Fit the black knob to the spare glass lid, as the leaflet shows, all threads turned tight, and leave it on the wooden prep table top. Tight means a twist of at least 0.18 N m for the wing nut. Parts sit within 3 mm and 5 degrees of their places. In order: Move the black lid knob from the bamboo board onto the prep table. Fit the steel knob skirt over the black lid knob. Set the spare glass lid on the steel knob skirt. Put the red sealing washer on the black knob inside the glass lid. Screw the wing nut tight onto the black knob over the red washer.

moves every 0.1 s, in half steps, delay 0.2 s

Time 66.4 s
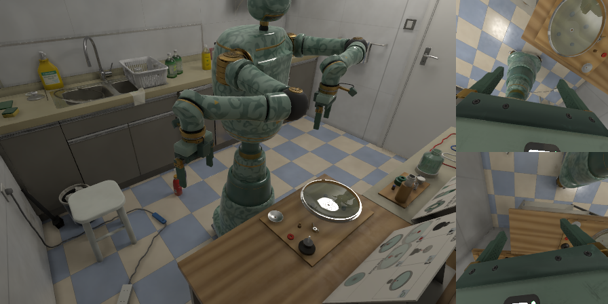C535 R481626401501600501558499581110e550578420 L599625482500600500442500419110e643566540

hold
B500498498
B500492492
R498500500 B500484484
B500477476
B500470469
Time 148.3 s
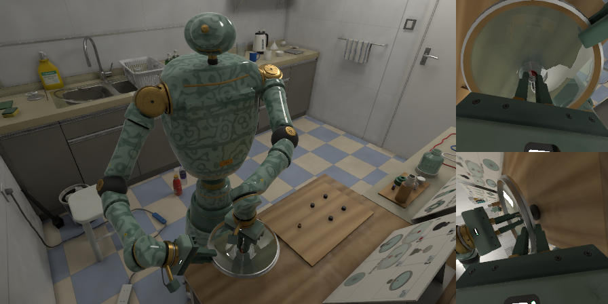C535 R493677367581551530454586479015e408646410 L515680376500600500428500570015e553617438

L504504502500554500500
L504504502502552500500
L502504502502548498500
L502504502500542498500
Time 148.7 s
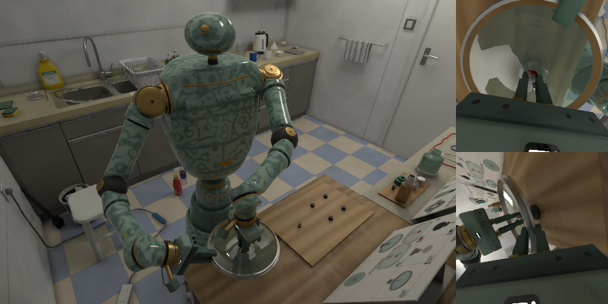C535 R493677367581551530454586479015e408646411 L515680376499600500459500591015e553618438

L502504502500528500500
hold
hold
R500500498500500500525 L502504502500504498535
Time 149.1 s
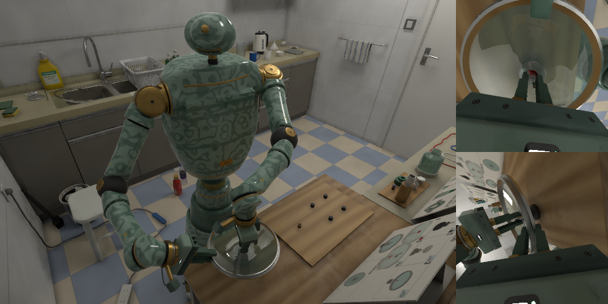C535 R493677367581551530453586479015e408646411 L515680376500600500477500597016e552618438

hold
hold
hold
R498498502 L500494502500500500500
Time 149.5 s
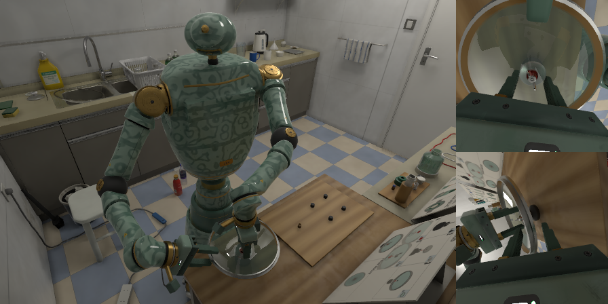C535 R493677366581551530453586479040e408646410 L515681376500600500478500598051e553618438

R486490496 L500480502e510486496
R470478489 L500460500
R452462483 L500436500
R442448479 L500416500
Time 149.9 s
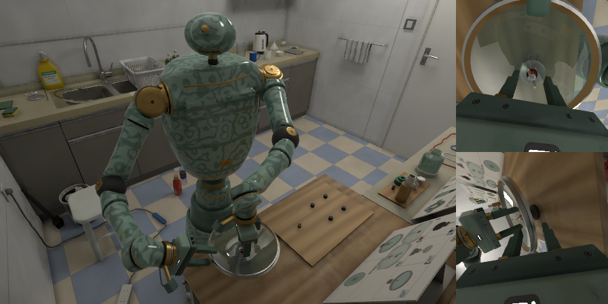C535 R490675365581551530453586479040e406644410 L515677376500600500478500598051e554616438

R442438481e466470493 L500412500
R450436483 L500416500
R462450487 L500434502
R476464491 L500454502
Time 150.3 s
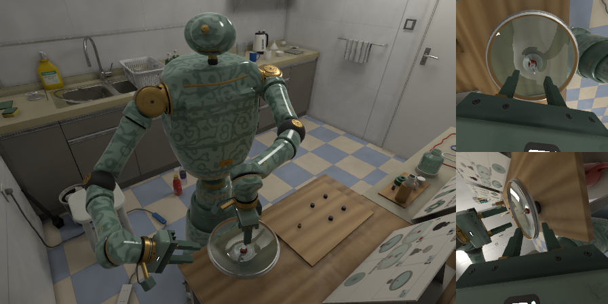C535 R478663361581551530453586479040e399638409 L515659376500600500478500598051e558607435

R488480496 L500478500
L500492500
hold
hold
